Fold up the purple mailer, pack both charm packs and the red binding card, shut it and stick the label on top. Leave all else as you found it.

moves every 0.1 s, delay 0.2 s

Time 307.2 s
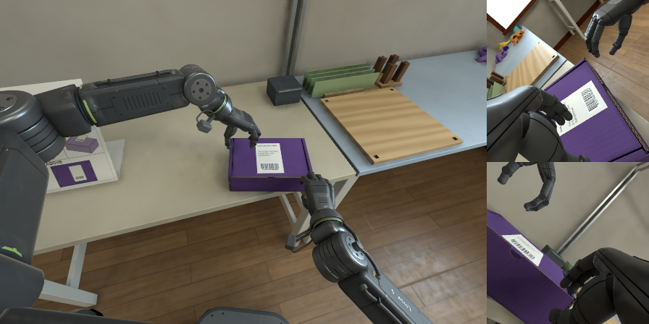C550 R533624326501578562500438578026t513520604i518557605m503559605r489557602l477559592e585622229 L490603350495600500402496482049t512491605i517431605m503429606r490430602l477428592e404555307 E505550

R485514517t500502500i500499500m500499500 L447492489
R495506519t501508498i500496500m500497500 L468496493
R497502520t499490503i500505502m500501501 L485498496
R497500521m500502501
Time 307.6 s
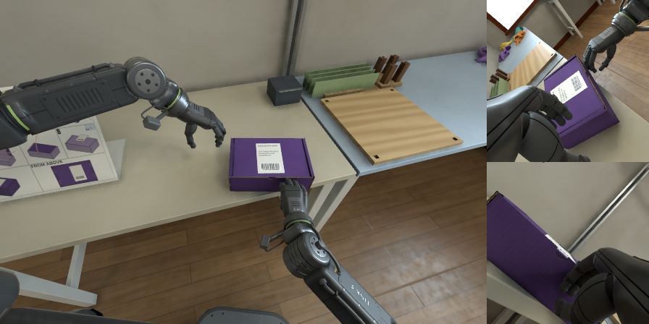C550 R524633332500579561501439579011t513530603i518552604m503555604r489557602l477558592e576626233 L468599346496600500402496483048t512491605i517430605m504430606r490430602l477428592e391554296 E505550

R496499521i500504501
R495499519
R496497514m500502501
R501490495
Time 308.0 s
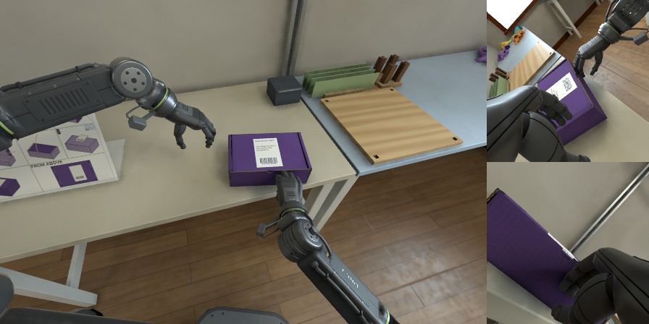C550 R522633338500579561501439579020t513523604i517555605m503555605r489557602l477558592e573627238 L467599345495600499402495483048t512491605i517430605m504430606r490430602l477428592e390554295 E505550

R510480477
R527468470e532489485
R543459476m500499500
R551458486
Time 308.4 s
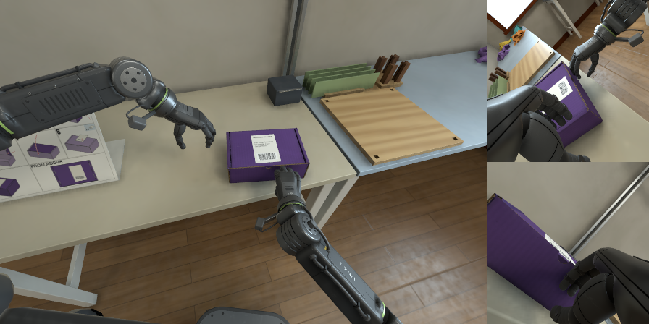C550 R524629336500579561501439579021t513523604i518556606m503557606r489557602l477558592e577626236 L467599345495600499402495483048t512491605i517430605m504430606r490430602l477428592e390554295 E505550

R548463493
R532476497500500499500
R516488499
R505496499
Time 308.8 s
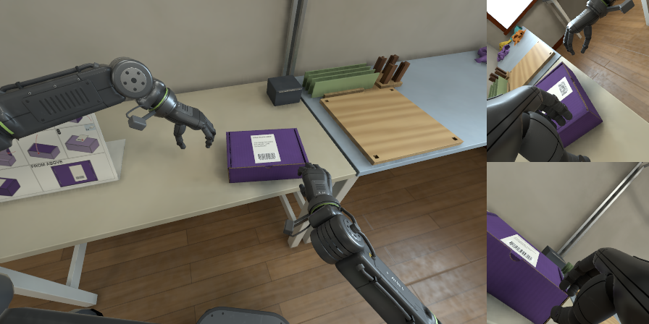C550 R539616332500579561501439579021t513522604i518556606m503556606r489557602l477558592e592618235 L466599345495600499402495483048t512491605i517430605m504430606r490430602l477428592e389554295 E505550

hold
hold
hold
hold
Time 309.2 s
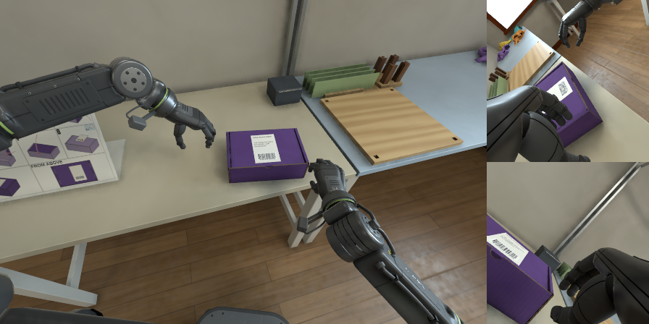C550 R542614331500579561500439579021t513522604i518556606m503556606r489557602l477558592e593617235 L466599345495600499402495483048t512491605i517430605m504430606r490430602l477428592e390554295 E505550

hold
R501500499
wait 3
R505497499t500498500i500503500m500502500r500502500l500502500
R511494500t500492500i500508500m500508500r500508500l500508500
R518491500t500487500i500513500m500513500r500513500l500511500
R522489501t500487500i500513500m500513500r500513500l501511500
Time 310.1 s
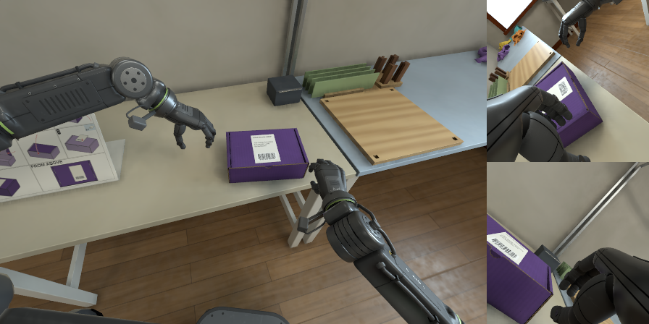C550 R543614331500579561500439579023t513522604i518557606m503557606r489558602l477559592e594617235 L466599345495600499402495483048t512491605i517430605m504430606r490430602l477428592e390554295 E505550

R525488501
R525488501t500495500l500504500e524479498
R521490501l499503500
R516492500
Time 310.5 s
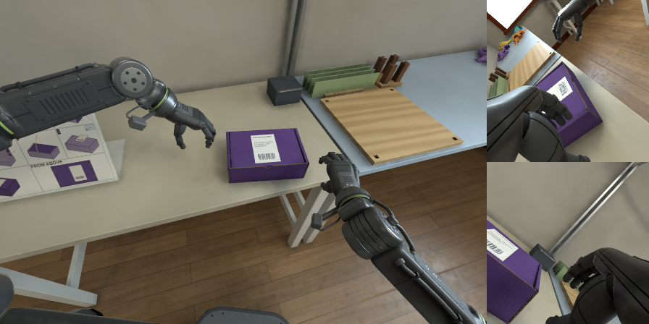C550 R550610332500579561500439579050t512508605i518571606m503571606r489571603l478571592e601611234 L466599345495600499402495483048t512491605i517430605m504430606r490430602l477428592e390554295 E505550

R510495500
Rl500501500
Rl500501499
hold
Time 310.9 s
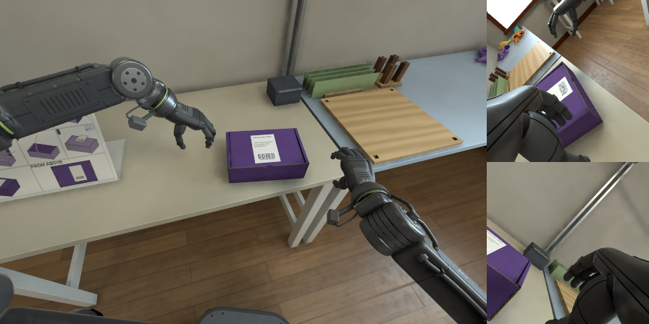C550 R555608333500579561500439579052t512507605i518571606m503571606r489572603l476574592e605607233 L466599345495600499402495483048t512491605i517430605m504430606r490430602l477428592e389554295 E505550

hold
hold
Rl500502499
Rl500502499
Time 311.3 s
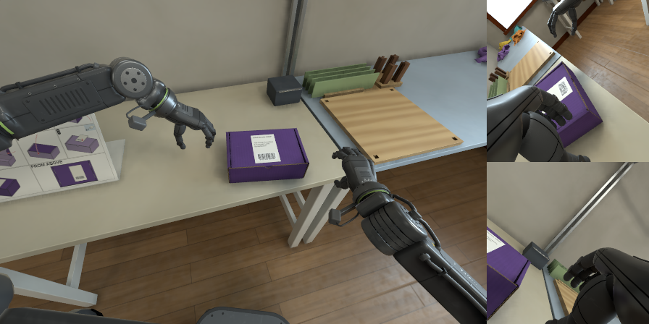C550 R556608333500579561500439579052t512507605i518571606m503571606r489572603l477572592e605607233 L466599345495600499402495483048t512491605i517430605m504430606r490430602l477428592e390554295 E505550

hold
hold
hold
Rl499503499
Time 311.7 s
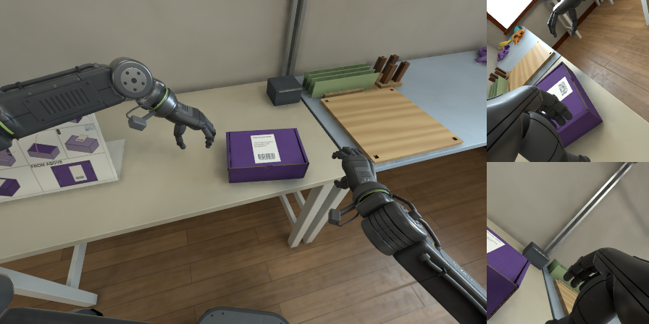C550 R556608333500579561500439579052t512507605i518571606m503571606r489572603l478571593e605607233 L466599345495600499402495483048t512491605i517430605m504430606r490430602l477428592e389554295 E505550

hold
hold
hold
hold
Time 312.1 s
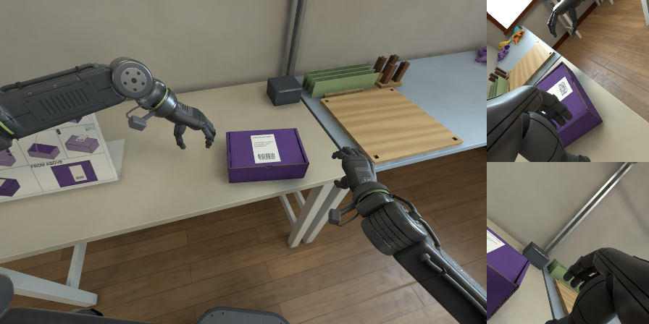C550 R556608333500579561500439579052t512507605i518571606m503571606r489572603l478571593e605607233 L466599345495600499402495483048t512491605i517430605m504430606r490430602l477428592e389554295 E505550

done
